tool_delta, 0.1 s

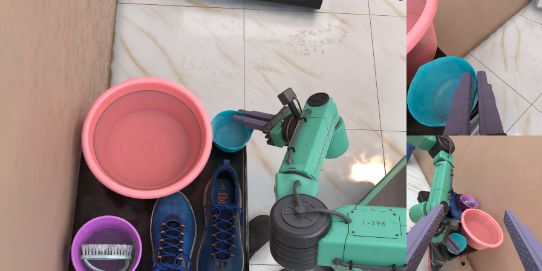R 349 809 645, -67 18 -72, -72 -40 56, 80. L 131 1163 534, -67 60 45, 63 13 77, 7. Camera 1558, 4 92 39, 100 -4 0

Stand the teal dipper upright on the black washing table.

R500500500500500500500 L499499503500500500493
